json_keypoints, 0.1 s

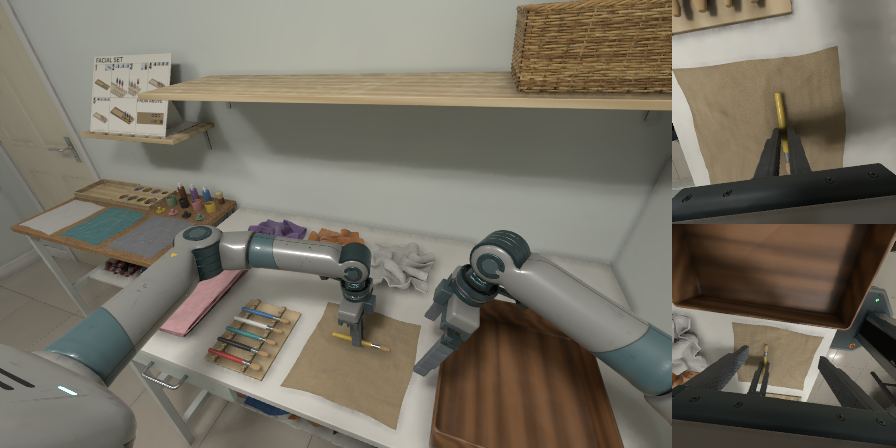R 546 -182 961, 0 35 -94, -100 2 0, 128. L 603 -10 824, 0 0 -100, 100 -1 0, 13. Base. Camera 101 -190 1533, 77 33 -54, 36 -93 -7
{"right": {"points": [545.8, -223.0, 1074.0, 620.3, -182.6, 961.3, 472.3, -180.4, 961.4]}, "left": {"points": [602.6, -9.3, 944.2, 619.1, -9.9, 824.2, 586.1, -9.5, 824.2]}, "base": [0.0, 0.0, 0.000]}

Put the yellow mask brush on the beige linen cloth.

{"right": {"points": [545.9, -222.8, 1074.0, 620.4, -182.7, 961.2, 472.4, -180.3, 961.4]}, "left": {"points": [602.6, -9.1, 942.2, 624.1, -9.8, 822.2, 581.1, -9.2, 822.2]}}
